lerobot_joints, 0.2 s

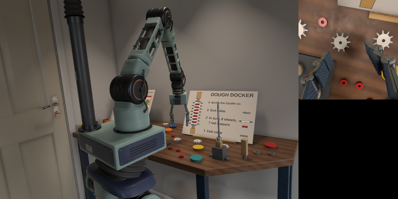R joints -10 35 10 110 -7 29 -11, 493 164 116, 9 7 -99, 58 -81 0, 70. Torso joints 391. Base. Camera -416 -619 472, 65 74 -17, 74 -67 -8
{"j1.pos": -10.2, "j2.pos": 35.3, "j3.pos": 9.9, "j4.pos": 110.2, "j5.pos": -7.3, "j6.pos": 29.1, "j7.pos": -11.2, "grip.pos": 51, "t1.pos": 391.3, "forward.pos": 0.0, "left.pos": 0.0, "turn_left.pos": 0.0}

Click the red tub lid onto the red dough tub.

{"j1.pos": -3.4, "j2.pos": 36.0, "j3.pos": 10.3, "j4.pos": 109.0, "j5.pos": -6.9, "j6.pos": 29.2, "j7.pos": -16.5, "grip.pos": 51, "t1.pos": 391.4, "forward.pos": 0.0, "left.pos": -0.1, "turn_left.pos": 0.0}
